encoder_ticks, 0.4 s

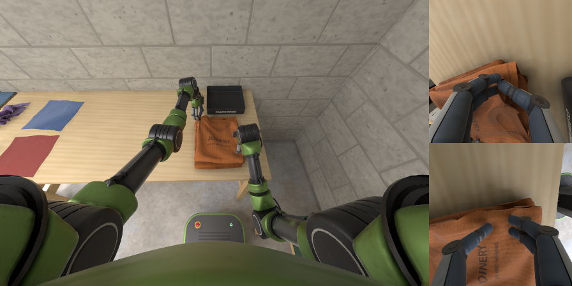R joints -14 3 121 -11 -86 -166, 502 -136 86, -1 0 -100, -100 5 1, 26, tips 0 -22 146, 12 21 146, -12 21 147. L joints -7 53 40 16 -75 162, 726 101 74, -34 -1 -94, 84 -45 -30, 0, tips 0 5 141, 12 -8 145, -12 -7 144. Torso joints 580. Base. Head 0 58. Camera 103 -1 771, 53 0 -85, 0 -100 0
1888,2082,3429,1926,1071,160,26,0,-22,146,12,21,146,-12,21,147,1964,2649,2506,2225,1200,3892,0,0,5,141,12,-8,145,-12,-7,144,580,0,0,2048,2048,2707

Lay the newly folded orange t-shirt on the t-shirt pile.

1908,2232,3298,1933,1032,148,30,0,-24,146,12,23,147,-12,23,147,1964,2648,2508,2225,1200,3892,0,0,-10,133,12,7,138,-12,6,138,580,0,0,2048,2048,2707
